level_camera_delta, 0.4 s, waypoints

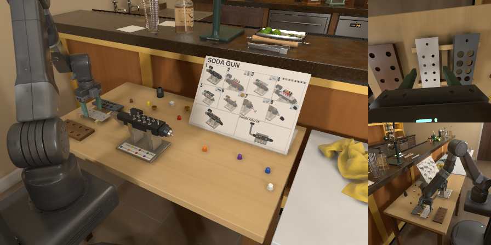R -427 598 1057, 0 100 0, 52 0 85, 68. Base. Camera 1416, -1 54 84, 100 2 0

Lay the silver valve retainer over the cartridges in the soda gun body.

R500509500 B500500500
